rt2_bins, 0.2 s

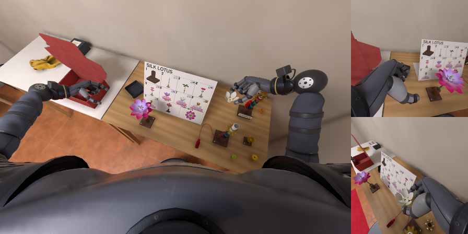R 413 -248 339, -23 58 -78, 97 16 -17, 23, tips 15 20 124, 15 73 125, 6 43 71, -10 41 64, -21 40 58. L 487 381 235, -15 -69 -71, -98 22 0, 46, tips 15 -5 124, 15 -88 125, 6 -44 74, -10 -40 66, -21 -39 59. Base. Head 0 66. Camera 110 0 805, 41 0 -91, 0 -100 0

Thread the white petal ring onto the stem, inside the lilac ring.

0 131 160 134 131 127 146 197 128 128 128 128 128 128 128 128 128 128 128 128 128 128 128 128 128 128 128 128 128 133 128 128 128 128 128 128 128 128 128 128 128 128 128 128 128 128 128 128 128 128
